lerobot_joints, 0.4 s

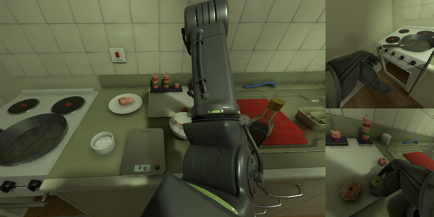R joints 147 40 118 119 -10 -31 -120, 232 -648 23, 39 -9 -91, -24 -97 0, 27, tips 12 12 105, 12 65 106, 5 36 62, -9 34 56, -18 32 50. L joints 113 89 -96 125 87 -60 59, 459 294 211, 9 -46 -88, -98 -18 0, 72, tips 13 3 104, 18 -82 105, 4 -82 105, -11 -82 102, -23 -83 89. Torso joints 747. Base. Head -58 40. Camera 98 -73 497, 41 -65 -64, -85 -53 0
{"right_j1.pos": 146.6, "right_j2.pos": 40.3, "right_j3.pos": 117.9, "right_j4.pos": 119.0, "right_j5.pos": -10.3, "right_j6.pos": -31.3, "right_j7.pos": -120.4, "right_grip.pos": 33, "right_thumb_x.pos": 12.2, "right_thumb_y.pos": 11.7, "right_thumb_z.pos": 104.7, "right_index_x.pos": 12.3, "right_index_y.pos": 65.3, "right_index_z.pos": 105.6, "right_middle_x.pos": 5.3, "right_middle_y.pos": 36.5, "right_middle_z.pos": 62.0, "right_ring_x.pos": -8.6, "right_ring_y.pos": 34.0, "right_ring_z.pos": 55.7, "right_little_x.pos": -18.3, "right_little_y.pos": 32.4, "right_little_z.pos": 49.6, "left_j1.pos": 113.2, "left_j2.pos": 89.1, "left_j3.pos": -96.3, "left_j4.pos": 125.0, "left_j5.pos": 87.3, "left_j6.pos": -59.8, "left_j7.pos": 59.1, "left_grip.pos": 90, "left_thumb_x.pos": 12.7, "left_thumb_y.pos": 3.0, "left_thumb_z.pos": 104.2, "left_index_x.pos": 18.0, "left_index_y.pos": -82.0, "left_index_z.pos": 104.9, "left_middle_x.pos": 3.6, "left_middle_y.pos": -82.0, "left_middle_z.pos": 105.2, "left_ring_x.pos": -10.9, "left_ring_y.pos": -82.1, "left_ring_z.pos": 102.0, "left_little_x.pos": -23.2, "left_little_y.pos": -82.5, "left_little_z.pos": 88.7, "t1.pos": 747.3, "forward.pos": 0.0, "left.pos": 0.0, "turn_left.pos": 0.0, "pan.pos": -57.9, "tilt.pos": 39.9}

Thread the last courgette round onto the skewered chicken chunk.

{"right_j1.pos": 146.3, "right_j2.pos": 40.5, "right_j3.pos": 118.1, "right_j4.pos": 118.9, "right_j5.pos": -10.2, "right_j6.pos": -31.5, "right_j7.pos": -120.4, "right_grip.pos": 23, "right_thumb_x.pos": 12.4, "right_thumb_y.pos": 15.4, "right_thumb_z.pos": 104.7, "right_index_x.pos": 12.4, "right_index_y.pos": 58.0, "right_index_z.pos": 105.6, "right_middle_x.pos": 5.3, "right_middle_y.pos": 36.5, "right_middle_z.pos": 61.8, "right_ring_x.pos": -8.7, "right_ring_y.pos": 34.0, "right_ring_z.pos": 55.9, "right_little_x.pos": -18.1, "right_little_y.pos": 32.4, "right_little_z.pos": 49.6, "left_j1.pos": 113.2, "left_j2.pos": 89.1, "left_j3.pos": -96.3, "left_j4.pos": 125.0, "left_j5.pos": 87.3, "left_j6.pos": -59.8, "left_j7.pos": 59.1, "left_grip.pos": 90, "left_thumb_x.pos": 12.7, "left_thumb_y.pos": 3.0, "left_thumb_z.pos": 104.2, "left_index_x.pos": 18.1, "left_index_y.pos": -81.8, "left_index_z.pos": 104.9, "left_middle_x.pos": 3.6, "left_middle_y.pos": -82.6, "left_middle_z.pos": 105.2, "left_ring_x.pos": -10.9, "left_ring_y.pos": -82.1, "left_ring_z.pos": 102.0, "left_little_x.pos": -23.1, "left_little_y.pos": -82.7, "left_little_z.pos": 88.6, "t1.pos": 747.3, "forward.pos": 0.0, "left.pos": 0.0, "turn_left.pos": 0.0, "pan.pos": -57.8, "tilt.pos": 39.9}
